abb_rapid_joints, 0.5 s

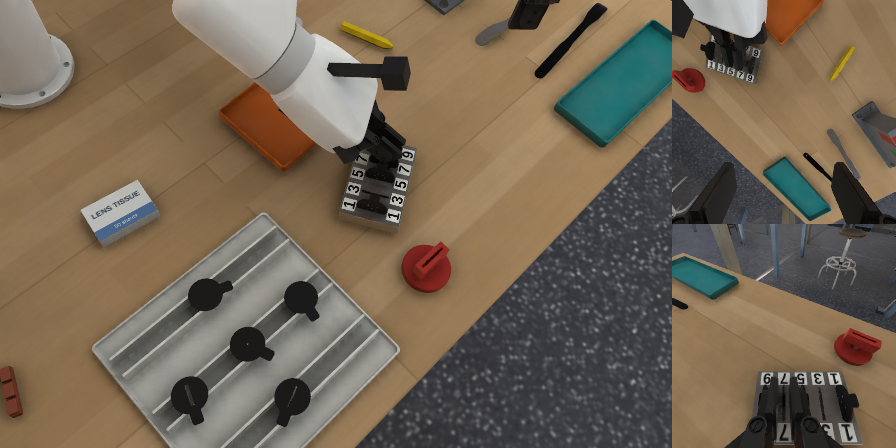R joints 123 56 -76 145 146 42 -100, 453 -35 69, 60 48 -64, 62 -78 0, 11. L joints 33 -7 -6 127 1 59 -96, 445 129 219, 1 -4 -100, -84 54 -3, 89. Camera 712 -358 668, -30 31 -90, 60 79 7
T_ROB_R: MoveAbsJ [123.2,56.2,-76.2,145.1,146.0,41.8,-100.4], vmax, fine, tool0;
T_ROB_R: g_MoveTo 11.0;
T_ROB_L: MoveAbsJ [33.0,-7.1,-6.0,126.6,1.2,59.1,-96.4], vmax, fine, tool0;
T_ROB_L: g_MoveTo 89.0;

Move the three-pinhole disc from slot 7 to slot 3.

T_ROB_R: MoveAbsJ [123.3,56.2,-76.2,145.1,145.9,41.8,-100.4], vmax, fine, tool0;
T_ROB_R: g_MoveTo 0.0;
